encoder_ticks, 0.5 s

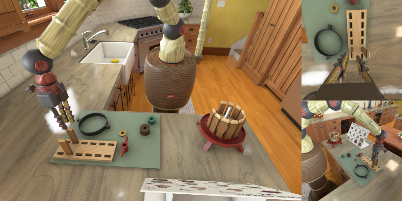R joints 44 38 25 64 1 51 -132, 571 -500 165, 0 -1 -100, 100 -3 0, 28. Torso joints 413. Base. Camera 1028 -127 653, -79 -1 -62, -2 100 1
2545,2485,2333,2776,2055,2629,544,28,413,0,0,2048

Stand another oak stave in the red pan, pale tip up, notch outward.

2544,2519,2348,2765,2055,2589,545,0,413,0,0,2048
